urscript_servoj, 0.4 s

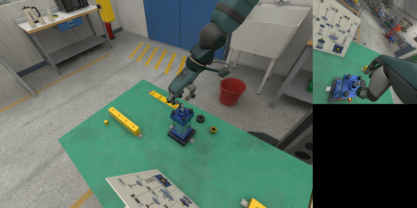R joints -56 61 85 3 -1, 404 537 239, -4 -9 -99, 54 84 -10, 12, tips 17 28 106, 17 66 108, 7 43 74. Torso joints 937. Base. Camera 184 859 645, 52 -46 -72, -74 -67 -11
servoj([-0.9785, 1.0702, 1.4752, 0.0512, -0.0241])
rq_move(224)
set_thumb([0.017, 0.028, 0.106])
set_index([0.017, 0.066, 0.108])
set_middle([0.007, 0.043, 0.074])
set_torso([0.937])
set_base([0.000, 0.000, 0.0000])

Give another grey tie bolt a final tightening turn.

servoj([-1.0134, 1.1018, 1.4317, 0.0701, -0.2868])
set_middle([0.006, 0.043, 0.074])
set_base([0.000, 0.000, 0.0006])
